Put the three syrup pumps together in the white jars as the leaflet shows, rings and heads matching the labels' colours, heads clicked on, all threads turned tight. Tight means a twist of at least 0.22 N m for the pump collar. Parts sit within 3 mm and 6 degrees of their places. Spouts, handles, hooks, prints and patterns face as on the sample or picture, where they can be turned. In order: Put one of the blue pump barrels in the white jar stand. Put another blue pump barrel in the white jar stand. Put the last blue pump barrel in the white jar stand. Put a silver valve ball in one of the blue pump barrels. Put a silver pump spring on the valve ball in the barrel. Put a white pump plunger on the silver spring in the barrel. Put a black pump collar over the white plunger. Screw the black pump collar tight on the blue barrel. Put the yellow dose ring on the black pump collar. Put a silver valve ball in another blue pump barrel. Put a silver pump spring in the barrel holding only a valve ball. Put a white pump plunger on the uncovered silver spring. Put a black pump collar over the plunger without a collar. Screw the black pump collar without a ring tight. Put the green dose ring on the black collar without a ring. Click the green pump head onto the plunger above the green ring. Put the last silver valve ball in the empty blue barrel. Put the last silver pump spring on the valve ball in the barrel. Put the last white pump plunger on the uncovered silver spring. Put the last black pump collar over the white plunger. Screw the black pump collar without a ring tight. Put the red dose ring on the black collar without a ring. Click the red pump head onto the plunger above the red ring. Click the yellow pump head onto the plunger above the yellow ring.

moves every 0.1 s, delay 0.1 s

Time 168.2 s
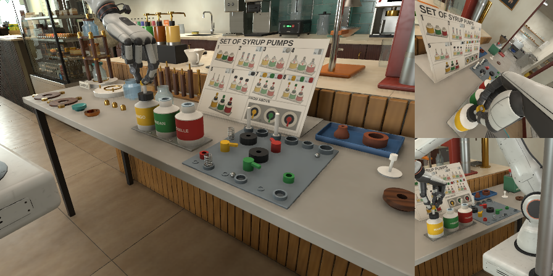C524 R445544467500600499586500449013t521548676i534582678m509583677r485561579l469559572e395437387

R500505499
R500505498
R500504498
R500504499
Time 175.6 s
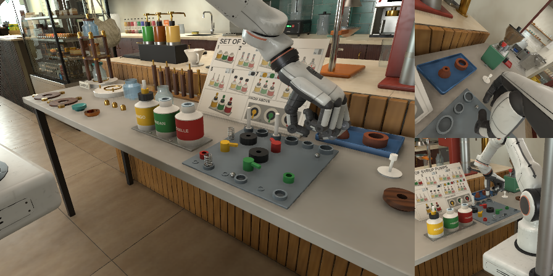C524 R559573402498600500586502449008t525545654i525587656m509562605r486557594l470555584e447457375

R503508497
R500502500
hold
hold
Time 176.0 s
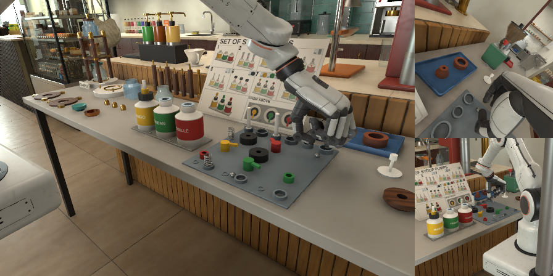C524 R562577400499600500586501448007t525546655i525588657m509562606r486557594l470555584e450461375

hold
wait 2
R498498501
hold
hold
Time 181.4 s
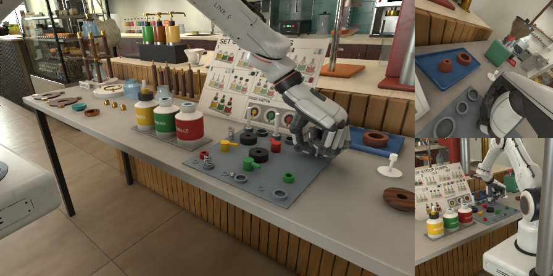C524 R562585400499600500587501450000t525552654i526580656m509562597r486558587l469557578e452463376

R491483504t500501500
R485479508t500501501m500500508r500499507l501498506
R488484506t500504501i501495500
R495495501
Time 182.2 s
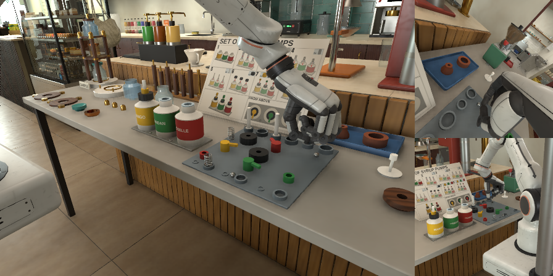C524 R557577402500600500587500450000t524556655i527575657m509562605r486557593l470555584e447458375

Rr500500497
R502499498t500501499i500500499
R506498497t500495500i499507500m500500502r500500501l500500501
R509500496t500491501i498512500m499500503r500500503l500500503
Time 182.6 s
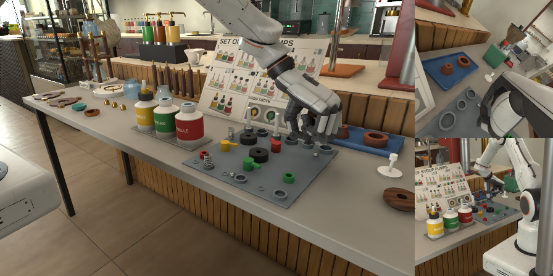C524 R558577402500600500587500450000t524556655i527574657m509562601r486557590l470556581e447458375

R508502496t500491500i498512500m499500503
R505502497i499507500m500500502r500500502
Rr500500501
Rm500500501
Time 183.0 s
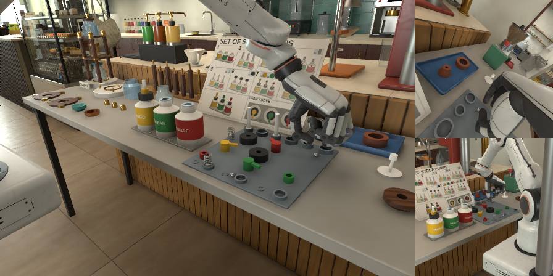C524 R561577401499600500587501450006t524547654i525587657m509562605r486557593l470556584e449460375

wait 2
R499500500
R500502500
R500504500500501500500
R499505500
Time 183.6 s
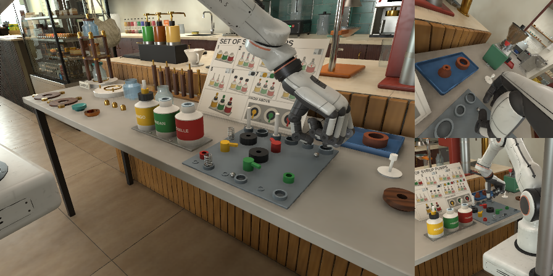C524 R561578401500600500587500450007t524546654i525587657m509562605r486557593l470556584e450461375

R499505500
R499504499500500499500
R500503499
R499503500
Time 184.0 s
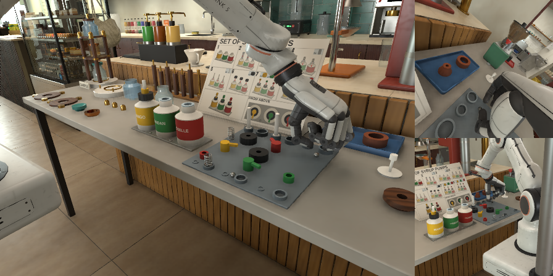C524 R562581401500600500586500449007t524546654i525587657m509562605r486557593l470556584e451462376

R499504500
R499504500
R500504500
R499504500
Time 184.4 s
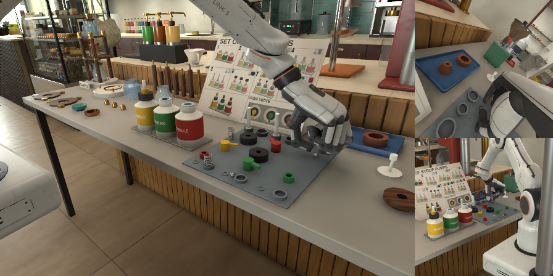C524 R562582401500600500586500449007t524546654i525587657m509562605r486557593l470556584e451463376

R499504499
R499504499
R499504499
R499504500
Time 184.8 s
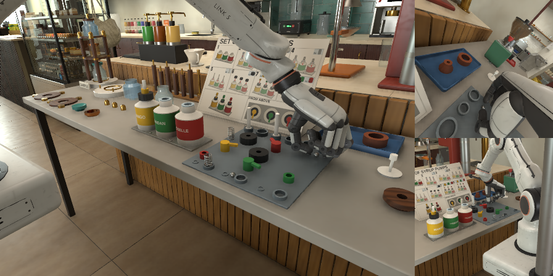C524 R562585401500600500586500449007t524546654i525587657m509562605r486557593l470556584e452464376

R499503500
R499499500
hold
Ri500501501
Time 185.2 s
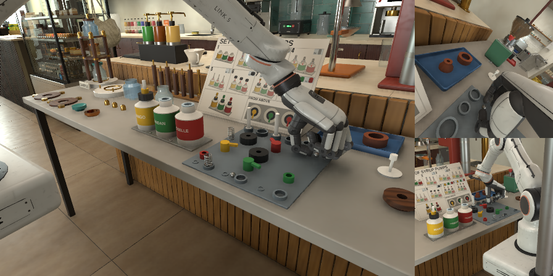C524 R562586401500600500586500449007t524546654i525587656m509562605r486557593l470556584e452464376

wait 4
R499500500t500503500i500498500
Rt500505500i500495500
hold
Rt500503500i500495500
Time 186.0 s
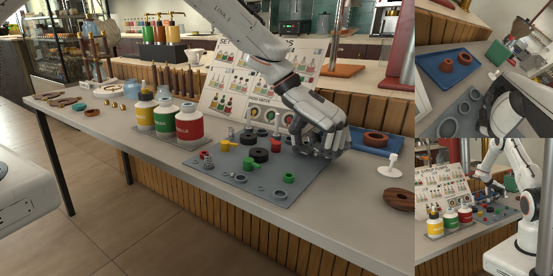C524 R562586401500600500586500449002t524550654i525584656m509562605r486557593l470556584e452464376

Rt500502500i500496500
Rt500503500i500496500
Rt500499500i500499500
Rt500500499i500499499m500500496r500500497l500500497
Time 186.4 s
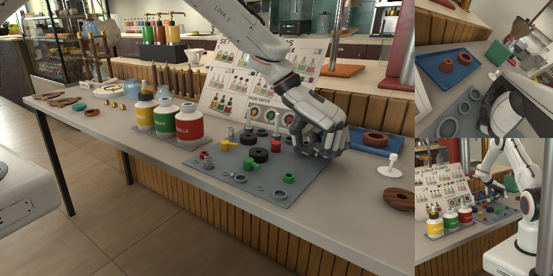C524 R562586401500600500586500449000t524551655i526581657m509562605r486557593l470556584e452464376

Rt500502499i500497499r500500496
Rm500500495r500500496l501500496
Ri500498500m500500496r500501496l501501497
Rt501502499m500500496l501501497
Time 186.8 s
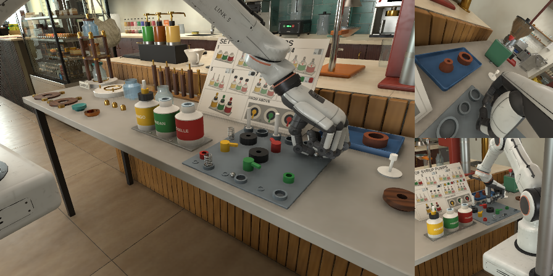C524 R562586401500600500586500449000t524551654i526580656m509562601r486557590l470556581e452465376

Rr500501498
Rl500500499
hold
hold
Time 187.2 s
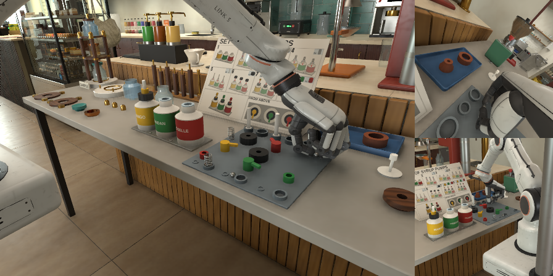C524 R562586401500600500586500449000t525551654i526580656m509562597r486558587l469557578e452465376

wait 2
R499498500
R499497500
R499494500
R499491500
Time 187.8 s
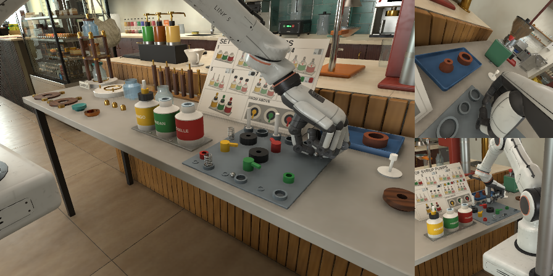C524 R562586401500600500586500449000t525551654i526581657m509562597r486558587l469557578e452464376

R499489500
R497487501
R491483504t500501500i500498500r500501499
R484478508t500501500
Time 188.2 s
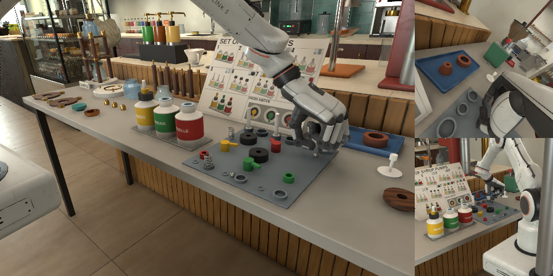C524 R561581401500600500586500449000t525553654i526579656m509562597r486558587l469557578e451462376

R481481509t499504501i500496501m500500509r500499507l501499506
R488490506i500496501
Rt500504501
Rt501500500i500499499
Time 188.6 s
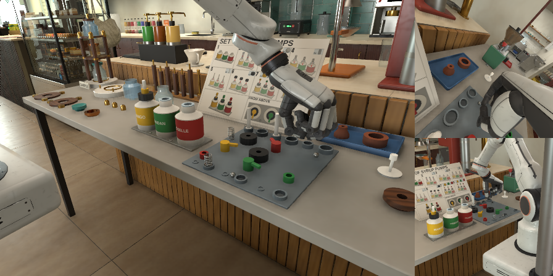C524 R555574404501600500586499449000t524556655i526576657m509561604r486557592l470556583e445456376

R500497499500500500500t500499499
R501494498t500496499i500503499
R505494496499501499500t500492500i499508500
R510500492499503498500t500491501i499511500
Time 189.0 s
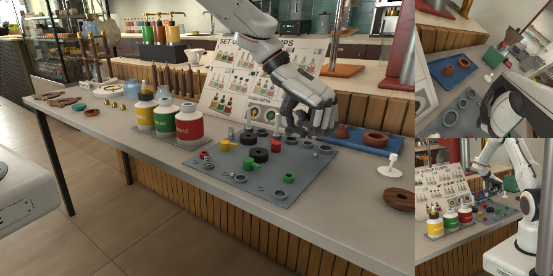C524 R556574404501600500586499449000t524555654i526576657m509562606r486557593l470556584e445456376

R512507491499504498500
R509510493499503498500t500497500
R505508497
R501504499
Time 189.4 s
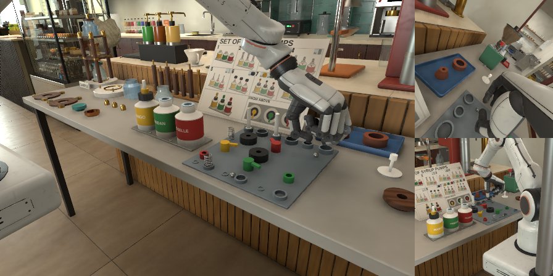C524 R561577401503600498584496445007t524546655i525587657m509562606r486557593l470556584e448460376

hold
hold
hold
R499501500
R499503500
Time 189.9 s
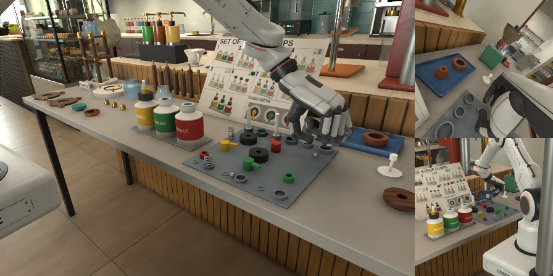C524 R561577401504600498584496445007t524546655i525587657m509562606r486557593l470556584e449461377

R499504500
R499504499499500500500
R499504499
R499504500
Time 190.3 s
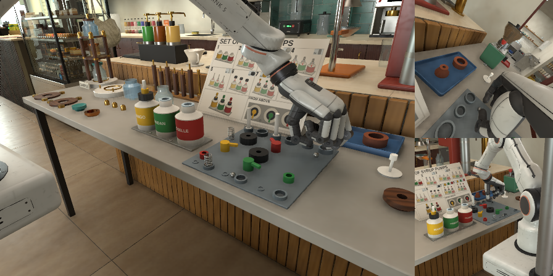C524 R561580401503600497584496445007t524546655i525587657m509562606r486557593l470556584e450462377

R500503500
R500503499
R499504499
R499504500
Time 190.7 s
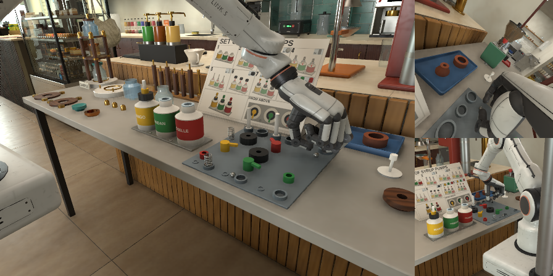C524 R561582401503600497584495445007t524546655i525587657m509562606r486557593l470556584e451463377

R499504500
R499504500
R499504499
R499503499
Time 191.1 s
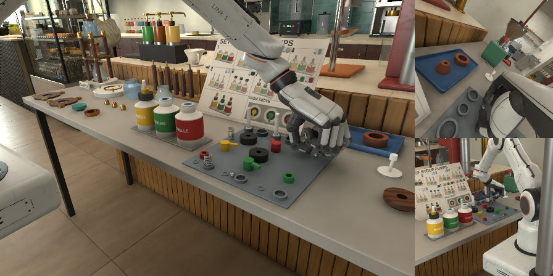C524 R561584401503600497584496445007t524546655i525587657m509562606r486557593l470556584e451464378

R499503500
R499504500
R499504500
R499499500
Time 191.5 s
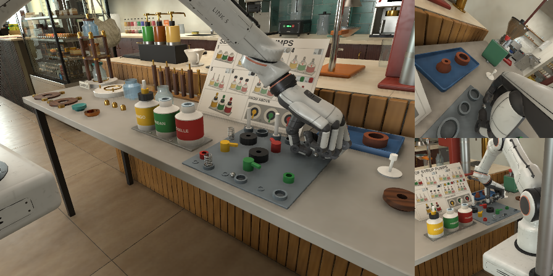C524 R561586401503600497584495445007t524546654i525587657m509562606r486557593l470556584e452465378

Ri499501500
hold
hold
R499499499
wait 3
R499500500t500501500i500498500
Rt500505500i501495500
hold
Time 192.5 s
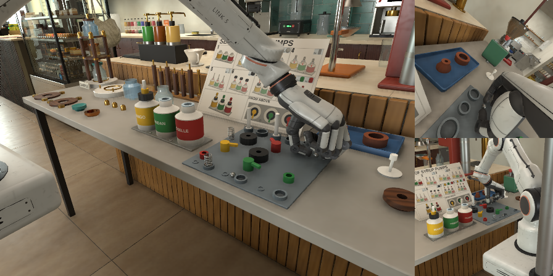C524 R561586401503600497584496445006t524547654i525587656m509562606r486557593l470556584e452465378

Ri501495500
Rt500502500i500495500
Rt500502500
Rt500499500i500500499m500500499
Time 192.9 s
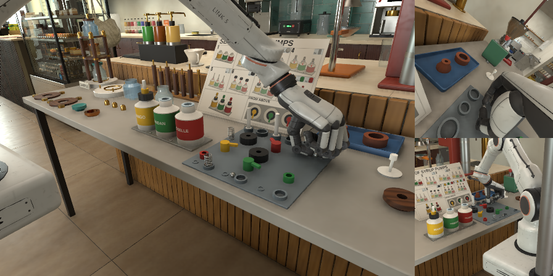C524 R561586401504600497584495445000t524551655i526581657m509562606r486557593l470556584e452465378

Rt500501499i500498499m500500496r500500497l500500498
Rm500499495r500500496l500500496
Rt500503499i500497499m500500495r500500496l501500496
Rm500500495r500500496l501501496
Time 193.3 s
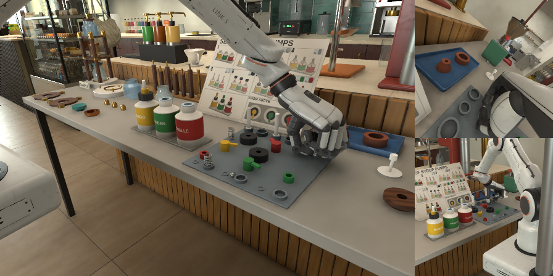C524 R561586401503600497584495445000t524551654i526581656m509561601r486557590l470556581e452465378

Ri500497499m500500495r499500496l501501497
Rm500500496r499501496l500501497
Rm500500496r500501496l500501497
hold
